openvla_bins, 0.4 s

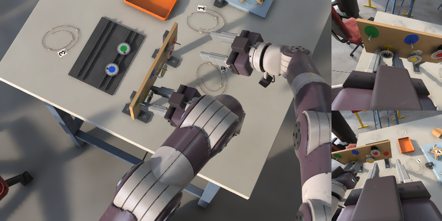R 112 -158 1241, -79 -24 56, 45 -85 27, 49. L -33 -30 1279, -80 -23 55, 44 -86 27, 37. Base. Camera 2160, 0 -30 -95

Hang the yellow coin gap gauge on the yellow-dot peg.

128 128 128 128 128 128 133 140 132 124 128 128 128 70 128 128 128
